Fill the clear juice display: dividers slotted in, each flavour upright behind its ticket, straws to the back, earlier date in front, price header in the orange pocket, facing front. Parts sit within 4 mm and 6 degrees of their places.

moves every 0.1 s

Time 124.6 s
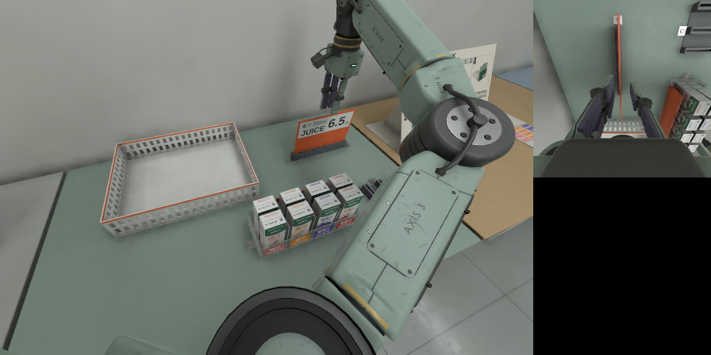C548 R545578393499600499535499406026e561546310 E515548

hold
hold
hold
hold
hold
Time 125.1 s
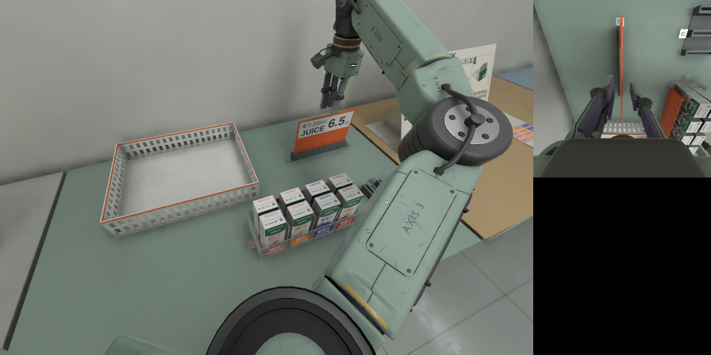C548 R545578393500600499536499407026e561546310 E515548

R499507501
R497515502500500500497
R497520502500500500497
R498520501500500500497
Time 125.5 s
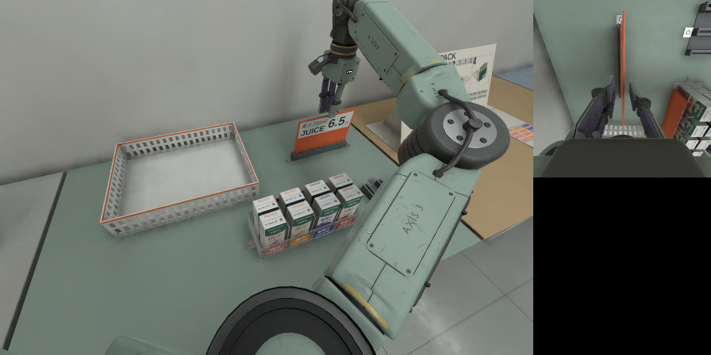C548 R544583394500600500536499407023e562548310 E515548

R500517501
R500514500
R500509500
hold
